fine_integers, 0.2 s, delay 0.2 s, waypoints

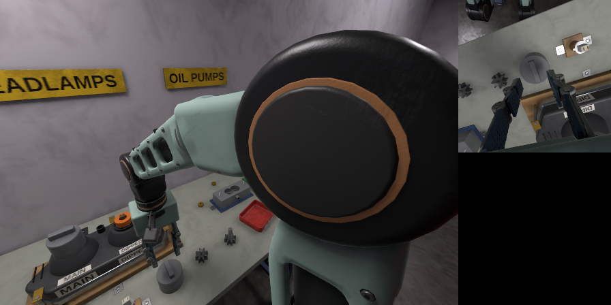R 360 190 131, 1 0 -100, -29 96 0, 48. Base. Camera 8 110 593, 86 -25 -44, -28 -96 0
35956,19000,13070,-4606,31015,-3,4848,0,0,0

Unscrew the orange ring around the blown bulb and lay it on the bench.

37726,20628,21312,6003,30786,11,6610,22,-22,1
